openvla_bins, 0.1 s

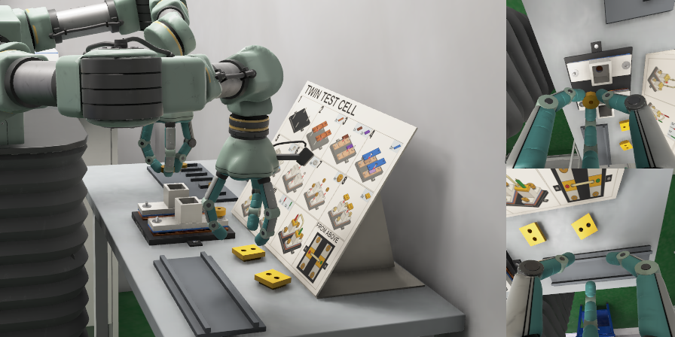R -12 94 1296, -4 96 27, -32 24 -91, 55, tips 0 -35 146, 31 17 147, -31 18 147. L -159 -3 1568, -4 96 27, 76 -14 63, 19, tips 0 18 146, 15 -9 146, -15 -9 146. Base. Camera 535, 4 -96 -27

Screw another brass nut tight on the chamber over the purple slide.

128 128 128 128 128 128 99 128 128 128 128 128 128 128 128 128 126 130 117 129 102 121 8 128 128 128 128 128 128 128 128 128 128 128 128
